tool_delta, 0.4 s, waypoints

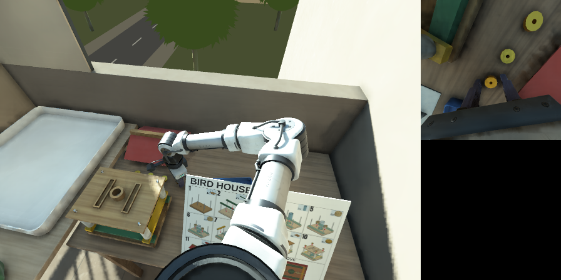R -133 702 432, 0 100 1, -56 -1 83, 42. Base. Camera 718, 0 73 68, 100 0 0

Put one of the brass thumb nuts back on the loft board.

R500500500500500500475 B500500500
